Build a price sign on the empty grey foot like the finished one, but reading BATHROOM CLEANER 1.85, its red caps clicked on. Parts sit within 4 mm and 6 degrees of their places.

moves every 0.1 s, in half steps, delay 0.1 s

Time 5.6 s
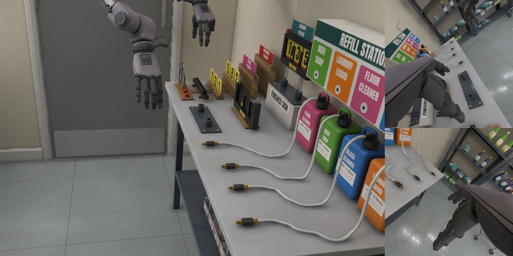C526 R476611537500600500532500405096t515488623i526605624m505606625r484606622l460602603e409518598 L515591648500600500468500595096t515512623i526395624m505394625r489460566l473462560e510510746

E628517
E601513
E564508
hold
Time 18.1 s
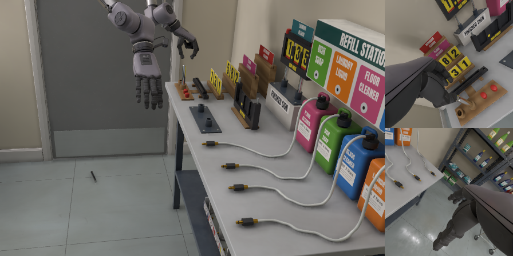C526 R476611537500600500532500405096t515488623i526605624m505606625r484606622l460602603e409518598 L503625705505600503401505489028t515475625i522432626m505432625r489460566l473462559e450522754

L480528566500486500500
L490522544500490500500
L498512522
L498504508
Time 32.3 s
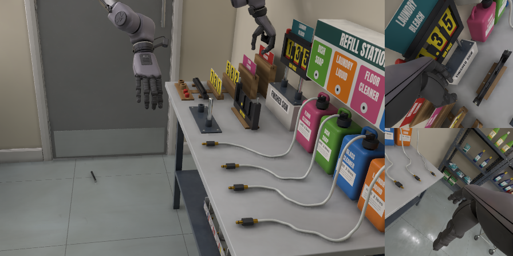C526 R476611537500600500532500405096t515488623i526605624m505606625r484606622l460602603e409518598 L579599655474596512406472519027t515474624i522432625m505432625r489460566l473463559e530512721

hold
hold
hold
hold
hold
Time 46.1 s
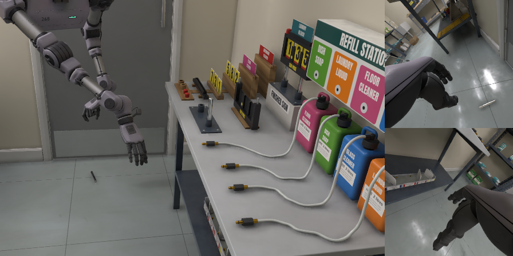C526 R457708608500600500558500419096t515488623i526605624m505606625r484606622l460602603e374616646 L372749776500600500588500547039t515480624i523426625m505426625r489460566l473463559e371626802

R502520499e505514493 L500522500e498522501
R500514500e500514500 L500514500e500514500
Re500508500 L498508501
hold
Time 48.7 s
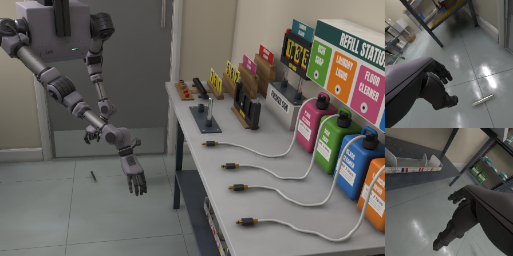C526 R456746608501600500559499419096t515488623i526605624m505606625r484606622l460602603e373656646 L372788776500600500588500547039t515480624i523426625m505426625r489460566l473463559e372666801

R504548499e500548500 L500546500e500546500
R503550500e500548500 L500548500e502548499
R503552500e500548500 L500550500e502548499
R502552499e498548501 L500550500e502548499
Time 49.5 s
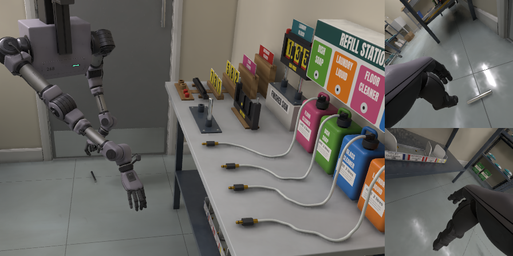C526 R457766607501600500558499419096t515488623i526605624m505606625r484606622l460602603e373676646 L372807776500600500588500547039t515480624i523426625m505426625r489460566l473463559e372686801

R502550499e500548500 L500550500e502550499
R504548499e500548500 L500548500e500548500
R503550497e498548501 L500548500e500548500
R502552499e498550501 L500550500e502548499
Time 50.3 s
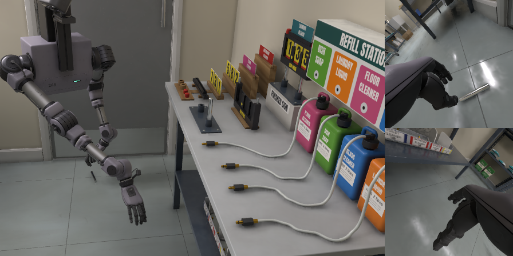C526 R457785608500600500558500419096t515488623i526605624m505606625r484606622l460602603e374694645 L372827776500600500588500547039t515480624i523426625m505426625r489460566l473463559e371704802

R502512499e502508496 L500514500e500514500
Re500506500
hold
L500500500
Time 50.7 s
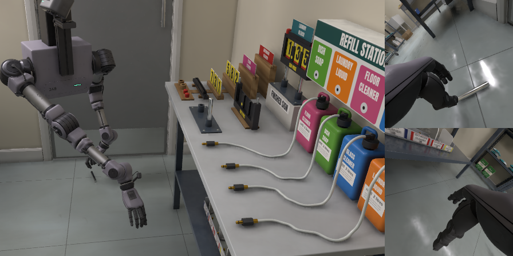C526 R457787607500600500558500419096t515488623i526605624m505606625r484606622l460602603e374694645 L372829776500600500588500547039t515480624i523426625m505426625r489460566l473463559e371706802

hold
hold
L500520500500502500500
L500542500500504500500
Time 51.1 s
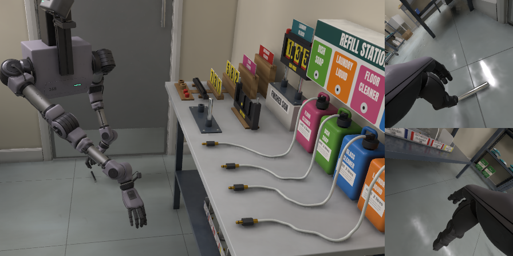C526 R457787607500600500558500419096t515488623i526605624m505606625r484606622l460602603e374694645 L372830776500600500588500547039t515480624i523426625m505426625r489460566l473463559e372707801

L499562498500506500500
L499570498500508500500
L499562498500506500500
L500544500500504500500
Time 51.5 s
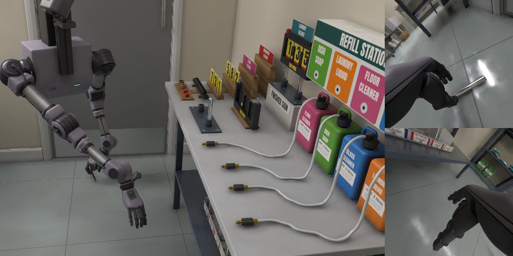C526 R457787607500600500558500419096t515488623i526605624m505606625r484606622l460602603e374695645 L372843776500600500590500543039t515480624i523426625m505426625r489460566l473463559e376717791

L501524502
hold
hold
hold
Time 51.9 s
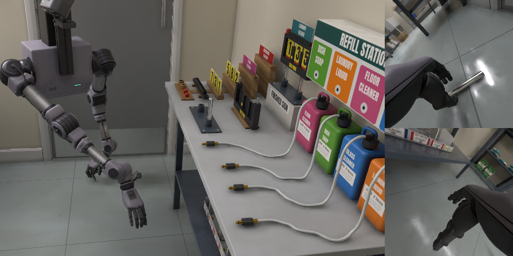C526 R457787608500600500558500419096t515488623i526605624m505606625r484606622l460602603e374695645 L372846776500600500591500542039t515480624i523426625m505426625r489460566l473463559e378719789

L497514500t500498500i500501500m500501500
L497526500502502499500t500495500i500505500m500504500
L500532497
L502528499i500501500m500501500
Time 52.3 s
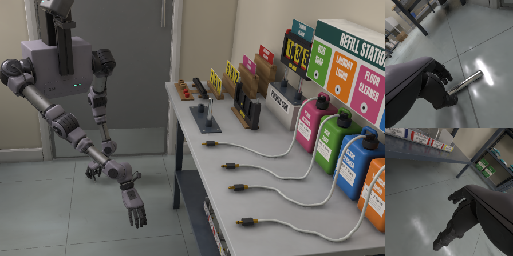C526 R457787607500600500558500419096t515488623i526605624m505606625r484606622l460602603e374695645 L372850776500600500591499542032t515477624i523430625m505429625r489460566l473463559e380723785

L500524500t501488498i500505499m500505499r500500498l500500498
L500516503t500499500i500501500m500501500r500501500l500499500
L500508503t501492498i500506499m500505499r500500499l500500499
L500504500t499506501i500498501m500499501r500500501l500500501
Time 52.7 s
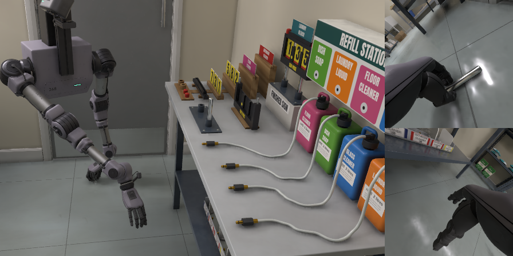C526 R457787607500600500558500419096t515488623i526605624m505606625r484606622l460602603e374695645 L372854776500600500591500542024t515471623i522432625m505432625r489460565l473462559e383726780

L500502500
Li500496501
Lt500501501i500499501m500501501
Lt500496500i500504500m500505500
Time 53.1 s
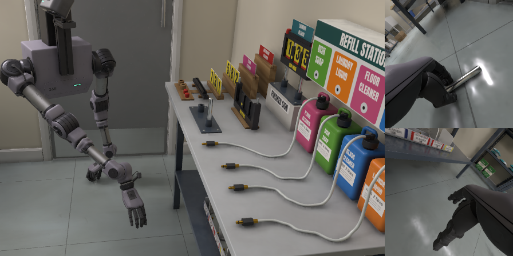C526 R457787608500600500558500419096t515488623i526605624m505606625r484606622l460602603e374695645 L372853776500600500591500542027t515474624i522433625m505431625r489460566l473462559e383726780

L500502500500500500500
Lt500494500i499505500m500506500
Li500505500m500505500
Lt501495500i499505500m500505500
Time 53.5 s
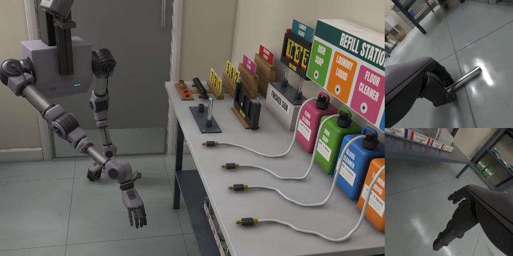C526 R457787608500600500558500419096t515488623i526605624m505606625r484606622l460602603e374695645 L372853777500600500591500542020t514472625i522436626m505438626r489460566l473462559e383725780

L499504498t501493500i499507500m500505500
Li499507500m500505500
Lt500492499i499509499m500505500
Lt500497499i499510499m500501500
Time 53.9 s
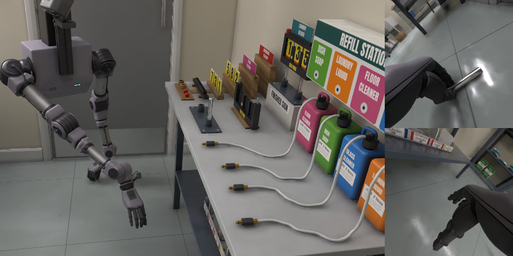C526 R457787607500600500558500419096t515488623i526605624m505606625r484606622l460602603e374695645 L371853776500600500591500542014t515469626i522439627m505442626r489460566l473462559e383725780

Lt501490497i499508497m500504498
Lt502479493i499511495m500509495r500500498l500500498
Lt503469488i499515493m500514493r500500497
Lt504468487i499517493m500515492l500500497
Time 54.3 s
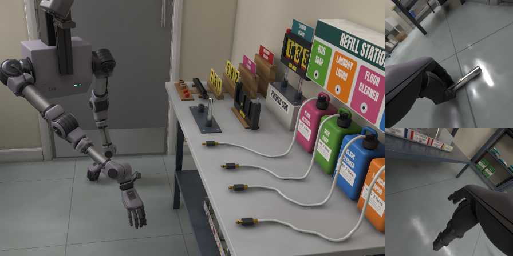C526 R456788607500600500558500419096t515488623i526605624m505606625r484606622l460602603e374695645 L371853776499600500591500542010t515467625i521441626m505442626r489460564l473462558e383725780

Li499518493r500500497
Lr500500497l500500498
Ll500500498
Lr500500497l500500498
hold
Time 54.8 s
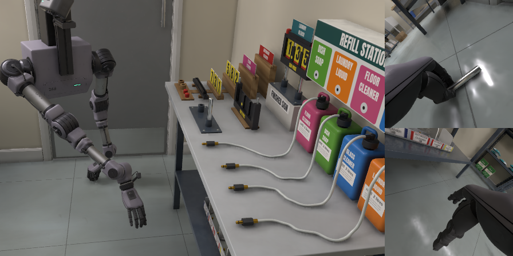C526 R457787607500600500558500419096t515488623i526605624m505606625r484606622l460602603e374695645 L371853776499600500591500542010t515467625i521441626m505442626r489460560l473462555e383725780

Lr500499497l500499498
L506498501
L506490501
L504484502r500499499l500499498
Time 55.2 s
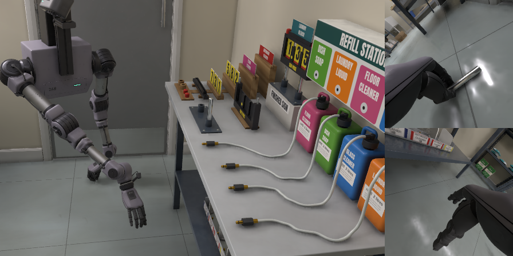C526 R457787607500600500558500419096t515488623i526605624m505606625r484606622l460602603e374695645 L372853776500600500591500542010t515467625i521442626m505442626r488459557l473462553e383725781

L500480500
L498472501
L497460500
L500448500
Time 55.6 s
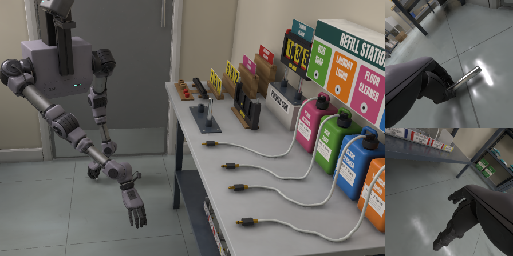C526 R457787607500600500558500419096t515488623i526605624m505606625r484606622l460602603e374695645 L372847776500600500591500542010t515467625i521442626m505442626r488458557l472461551e378720788

L500440500
L500436500
L500438500
L500446500
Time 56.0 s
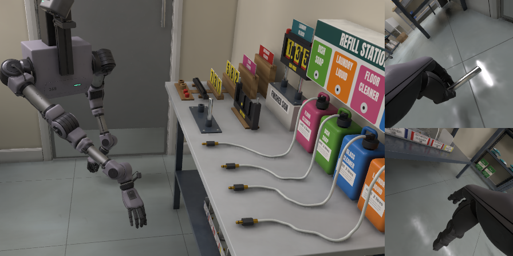C526 R457787608500600500558500419096t515488623i526605624m505606625r484606622l460602603e374695645 L372834776500600501591500542010t515467625i521442626m505442626r488458557l472461551e372710798

L500462500
L500480500
hold
hold
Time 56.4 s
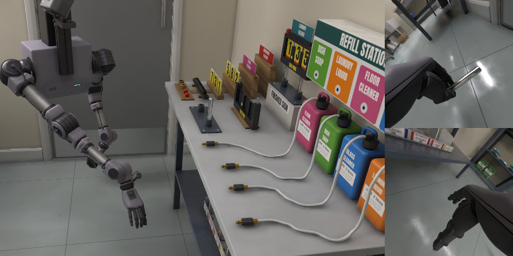C526 R457787607500600500558500419096t515488623i526605624m505606625r484606622l460602603e374695645 L372829776500600500591500542010t515467625i521442626m505442626r488458557l472461551e370706801

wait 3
R500498500e500498500 L500496500
R500492500e500492500 L500490500e500490500
R500482500e500484500 L500484500e500484500
R500476500e500476500 L500476500e502476499
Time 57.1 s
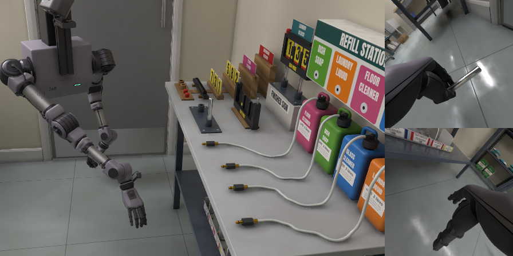C526 R457786607500600500558500419096t515488623i526605624m505606625r484606622l460602603e374693645 L372827776500600500591500542010t515467625i521442626m505442626r488458557l472461551e370705801

R500470500e500470500 L500470500e502470499
R500464500e500464500 L500464500e502464499
R500456500e503446495 L500456500e500458500
R498452501e511428486 L500452500e500454503
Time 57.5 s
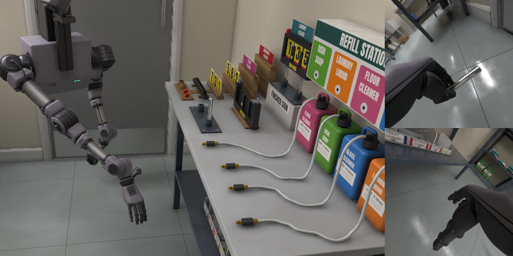C526 R457779607500600500558500419096t515488623i526605624m505606625r484606622l460602603e375685645 L372821776500600500591500542010t515467625i521442626m505442626r488458557l472461551e370697801

R500446500e516416482 L500446500e497448505
R500448500e511428488 L500448500e498450504
R500454500e503450497 L500456500e500456500
R498456501e500454500 L500456500e502456499
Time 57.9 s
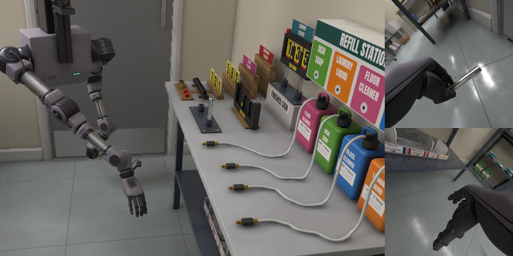C526 R457769607500600500558500419096t515488623i526605624m505606625r484606622l460602603e377671642 L372810776500600500591500542010t515467625i521442626m505442626r488458557l472461551e370687802

R498458501e500458500 L500458500e502458499
R500456500e500454500 L500456500e500456500
R500460500e497462503 L500460500e502458499
R500458500e500460500 L500458500e500458500
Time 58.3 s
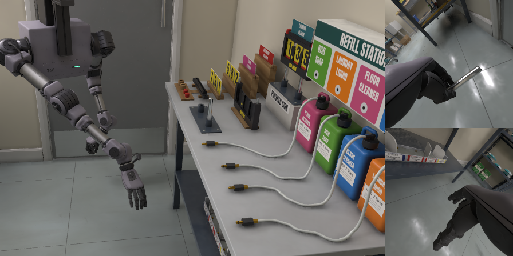C526 R457760607500600500558500419096t515488623i526605624m505606625r484606622l460602603e377662642 L372801776500600500591500542010t515467625i521442626m505442626r488458557l472461551e370679802

R500456500e502452499 L500454500e500456500
R500458500e498460501 L500458500e502458499
R500458500e498458501 L500458500e502458499
R500458500e498458501 L500458500e502458499
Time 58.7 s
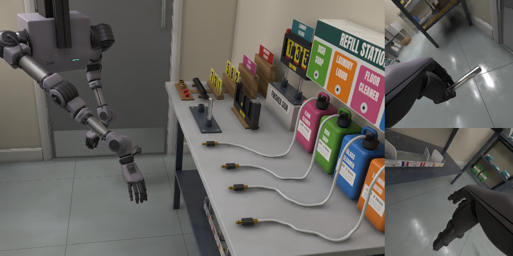C526 R457752607500600500558500419096t515488623i526605624m505606625r484606622l460602603e377653642 L372793776500600500591500542010t515467625i521442626m505442626r488458557l472461551e370670802

R500456500e500456500 L500456500e500458500
R498456501e502454499 L500456500e500456500
R500456500e500456500 L500456500e500456500
R500456500e500456500 L500456500e500456500
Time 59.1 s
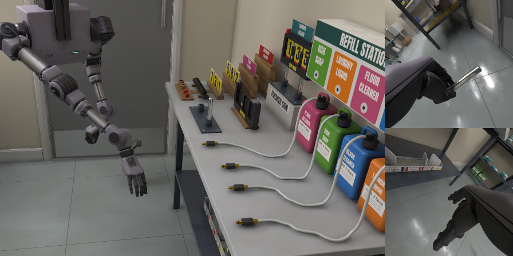C526 R457742607500600500558500419096t515488623i526605624m505606625r484606622l460602603e377644642 L372784776500600500591500542010t515467625i521442626m505442626r488458557l472461551e370661802

R500460500e498462501 L500458500e502458499
R500458500e500458500 L500458500e500458500
R500458500e500458500 L500458500e500458500
R500456500e500458500 L500458500e502458499
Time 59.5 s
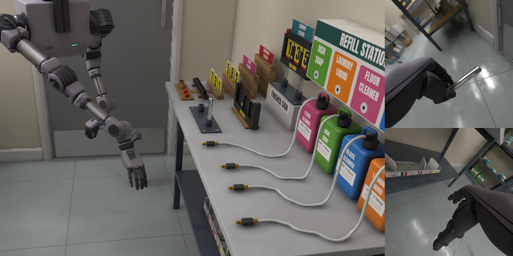C526 R457734607500600500558500419096t515488623i526605624m505606625r484606622l460602603e377635642 L372775776500600500591500542010t515467625i521442626m505442626r488458557l472461551e370652802

R500456500e500456500 L500456500e500456500
R500456500e500456500 L500454500e500456500
R500458500e500460500 L500458500e500458500
R500458500e502454499 L500458500e500458500
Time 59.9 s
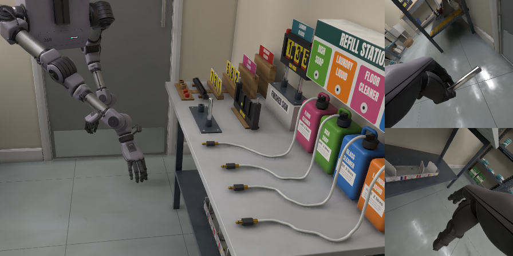C526 R457725607500600500558500419096t515488623i526605624m505606625r484606622l460602603e377627642 L372766776500600500591500542010t515467625i521442626m505442626r488458557l472461551e370643802

R500456500e502454499 L500456500e501458502
R500460500e498462501 L500460500e502458499
R500458500e498460501 L500458500e502458499
R498456501e500456500 L500456500t503470487i499517493m500516491r500499499l500499500e500456500
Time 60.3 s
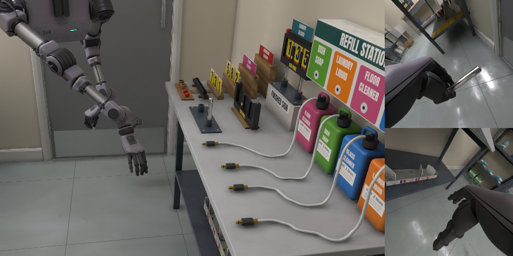C526 R457716607500600500558500419096t515488623i526605624m505606625r484606622l460602603e377618642 L372758776500600500591500542010t515467625i521442626m505442626r488458557l472461551e370634802

R500454500e502452499 L500454500e501454502
R500454500e500454500 L500454500e500454500
R500456500e498458501 L500456500e500456500
R500458500e498460501 L500456500e502456499
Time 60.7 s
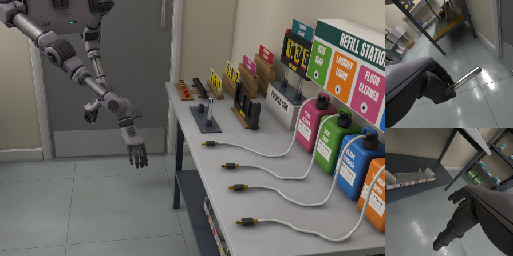C526 R457707607500600500558500419096t515488623i526605624m505606625r484606622l460602603e377609642 L372748776500600500591500542010t514467625i521442626m505443625r488457556l472460551e370625802

R500454500e502454499 L500454500e501454502
R500454500e502454499 L500454500e501454502
R500456500e500456500 L500456500e500456500
R500458500e500458500 L500456500e500456500
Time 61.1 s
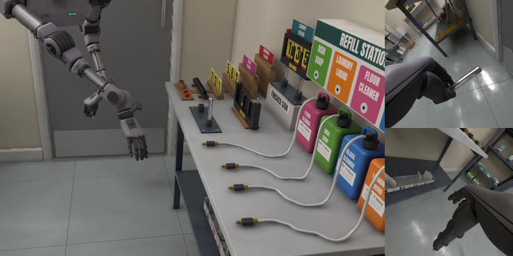C526 R457698607500600500558500419096t515488623i526605624m505606625r484606622l460602603e377599642 L372739776500600500591500542010t514467625i521442626m505443625r488457556l472460551e370616802

R500460500e498462501 L500458500e502458499
R500464500e494476508 L500466500e502464496
R500472500e481506521 L500472500e505468493
R500480500e484508518 L500478500e503476495
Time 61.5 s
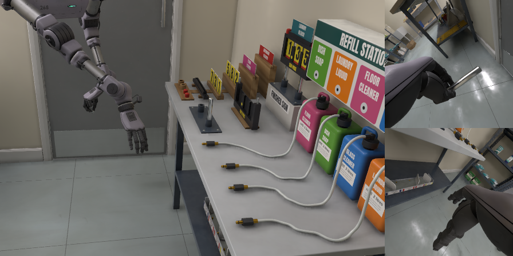C526 R457690607500600500558500419096t515488623i526605624m505606625r484606622l460602603e375595644 L372731776500600500591500542010t514467625i521442626m505443625r488457556l472460551e370609801

R498488501e494498508 L498486501e502486499
Re500492500 L500492500
R502496499e500496500
Re500498500 L500498500
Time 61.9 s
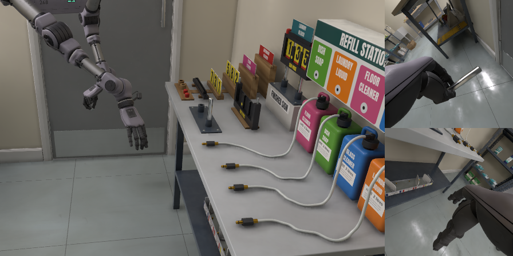C526 R457688607500600500558500419096t515488623i526605624m505606625r484606622l460602603e374595645 L372729776500600500591500542010t514467625i521442626m505443625r488457556l472460551e370607801

hold
hold
hold
R502494499e500496500 L500494500
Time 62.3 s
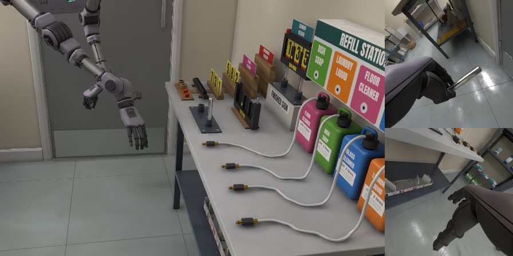C526 R457688607500600500558500419096t515488623i526605624m505606625r484606622l460602603e374595645 L372729776500600500591500542010t514467625i521442626m505443625r488457556l472460551e370607801

R500486500e500486500 L500486500e501486502
R500474500e500474500 L500474500e500474500
R500464500e500464500 L500464500e502464499
R500454500e506442492 L500454500e500456503
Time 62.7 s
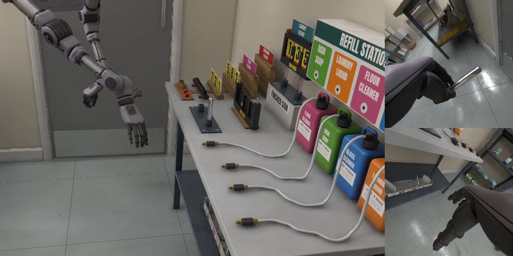C526 R457683607500600500558500419096t515488623i526605624m505606625r484606622l460602603e374590645 L372724776500600500591500542010t514467625i521442626m505443625r488457556l472460551e370602801

R500446500e516414482 L500446500e498448507
R500444500e516416482 L500446500e498448507
R500448500e508434491 L501450502e498452504
R498454501e502450499 L500454500e501454502
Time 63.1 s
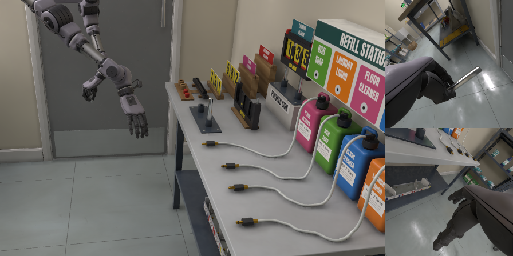C526 R457672607500600500558500419096t515488623i526605624m505606625r484606622l460602603e377575642 L372713776500600500591500542010t514467625i521442626m505443625r488457556l472460551e370592802

R498456501e500454500 L498454501e500456500
R500456500e500456500 L500456500e500456500
R500456500e498460501 L500456500e500456500
R500458500e498460501 L502458499e502458499
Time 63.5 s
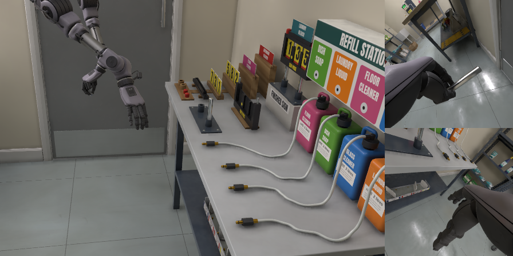C526 R457663607500600500558500419096t515488623i526605624m505606625r484606622l460602603e377565642 L372704776500600500591500542010t514467625i521442626m505443625r488457556l472460551e370582802

R498456501e502454499 L500456500e500456500
R500454500e502454499 L500454500e500454500
R502454499e500456500 L500454500e500454500
R500458500e500458500 L500456500e500458500
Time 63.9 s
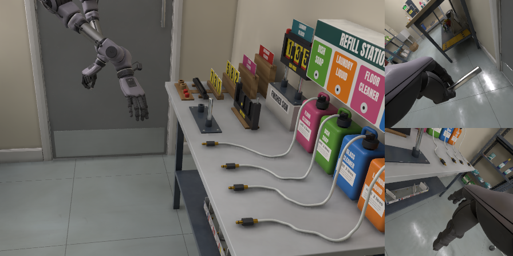C526 R457654607500600500558500419096t515488623i526605624m505606625r484606622l460602603e377556642 L372695776500600500591500542010t514467625i521442626m505443625r488457556l472460551e370573802

R500458500e500458500 L500456500e500456500
R500460500e498462501 L500460500e502460499
R500460500e498462501 L500460500e502460499
R500458500e500458500 L500458500e502458499
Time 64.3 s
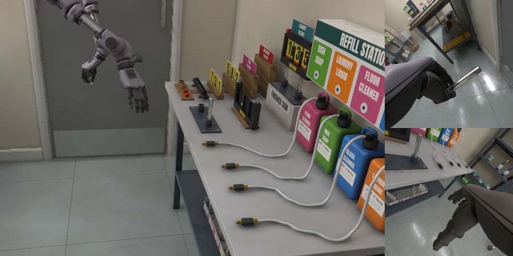C526 R457645607500600500558500419096t515488623i526605624m505606625r484606622l460602603e377548642 L372686776500600500591500542010t514467625i521442626m505443625r488457556l472460551e370565802

R500456500e502456499 L500456500e500458500
R500460500e497466503 L500460500e502460499
R500468500e484496518 L500468500e505464493
R498482501e481514521 L500482500e504478492
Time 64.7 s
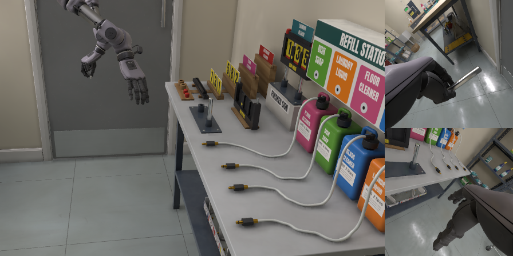C526 R457637607500600500558500419096t515488623i526605624m505606625r484606622l460602603e376542644 L372679776500600500591500542010t514467625i521442626m505443625r488457556l472460551e370556801

hold
hold
L502498499
hold
